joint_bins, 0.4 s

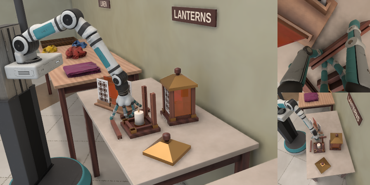R joints 5 62 87 22 31 28, 643 2 19, 5 19 -98, 62 -78 -12, 18, tips 0 -18 145, 100 -33 140, 7 15 145, -8 15 145, -98 -32 141. Torso joints 756. Base. Camera 1069 -1438 730, -22 91 -36, 98 21 -7

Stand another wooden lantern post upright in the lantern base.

126 117 133 112 133 141 5 128 128 128 128 128 128 129 128 128 126 127 128 129 129 129 128 128 128 128
